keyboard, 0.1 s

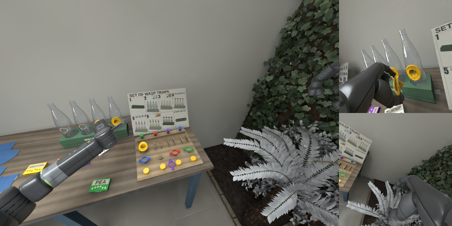R 440 162 295, 0 100 0, 9 0 100, 52, tips 15 13 124, 24 80 125, 7 80 125, -10 40 66, -21 39 59. L -354 489 506, -15 84 53, 71 46 -53, 34, tips 15 -14 124, 15 -81 125, 7 -45 62, -10 -42 56, -22 -41 51. Base. Head 0 36. Camera 643, 0 59 81, 100 0 0

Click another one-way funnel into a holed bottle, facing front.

R> x1 L> a11 f1 w1 i1 q3 l3 x15 thumb -2 1 0 ring 0 -1 0
